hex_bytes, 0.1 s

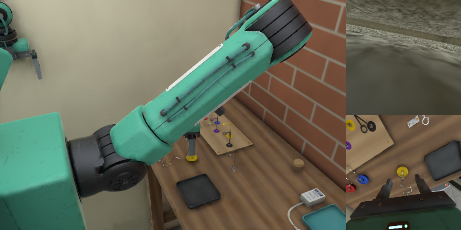R 41 639 776, 0 100 0, 5 0 -100, 64. L -507 416 860, 0 100 0, 93 0 38, 110. Camera 709, -2 55 83, 100 3 0

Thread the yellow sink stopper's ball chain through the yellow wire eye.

80580282580080080069F800800800800800800000
